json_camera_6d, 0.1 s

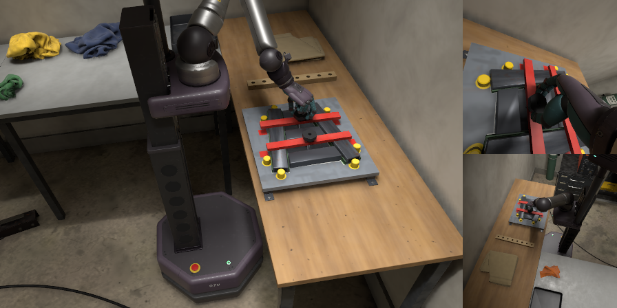R 253 -149 1365, 6 71 70, 91 25 -33, 41, tips 12 18 124, 24 74 125, 6 75 125, -10 43 56, -22 42 51. Base. Camera 1804, -6 -72 -70
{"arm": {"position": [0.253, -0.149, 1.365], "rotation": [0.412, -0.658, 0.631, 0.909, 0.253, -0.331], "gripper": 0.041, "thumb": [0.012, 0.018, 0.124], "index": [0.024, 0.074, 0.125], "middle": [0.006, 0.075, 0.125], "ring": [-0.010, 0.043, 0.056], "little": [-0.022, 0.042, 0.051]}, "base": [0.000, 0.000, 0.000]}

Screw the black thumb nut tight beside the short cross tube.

{"arm": {"position": [0.253, -0.149, 1.365], "rotation": [0.424, -0.654, 0.626, 0.904, 0.261, -0.340], "gripper": 0.041, "thumb": [0.012, 0.016, 0.124], "index": [0.024, 0.076, 0.125], "middle": [0.006, 0.077, 0.125], "ring": [-0.010, 0.043, 0.056], "little": [-0.021, 0.042, 0.051]}, "base": [0.000, 0.000, 0.000]}
